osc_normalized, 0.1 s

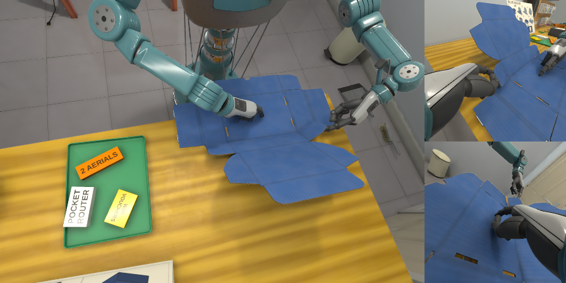R 471 -58 816, 5 20 -98, 25 95 20, 0, tips 33 78 95, 29 112 120, 6 41 64. L 523 211 865, -36 -56 -74, -88 46 9, 0, tips 33 -78 95, 29 -110 122, 6 -40 64. Base. Camera 719 -303 1449, -28 19 -94, 23 97 12

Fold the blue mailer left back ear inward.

[0.000, 0.000, 0.000, 0.000, 0.000, 0.000, 1.00, 0.000, 0.000, 0.000, 0.000, 0.000, 0.000, 0.000, 0.000, 0.000, -0.043, -0.041, 0.029, 0.000, 0.000, 0.000, 1.00, 0.000, 0.000, 0.000, 0.000, 0.000, 0.000, 0.000, 0.000, 0.000, 0.000, 0.000, 0.000]
